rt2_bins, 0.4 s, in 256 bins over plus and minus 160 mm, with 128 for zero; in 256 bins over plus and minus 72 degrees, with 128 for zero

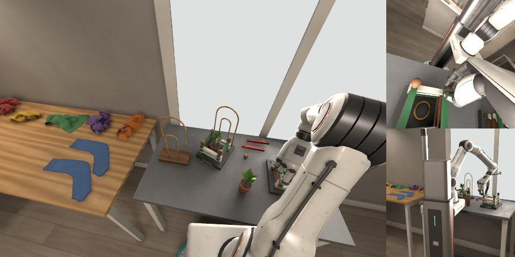R 383 -253 142, -2 0 -100, -85 52 1, 15, tips 21 50 176, 34 84 178, 8 89 178, -14 58 80, -31 59 73. Base. Camera 23 158 792, 71 3 -70, 4 -100 0

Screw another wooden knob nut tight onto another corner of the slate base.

0 126 128 128 128 128 83 254 128 128 128 128 128 128 128 128 128 128 130 127 128 128 127 128 128 128
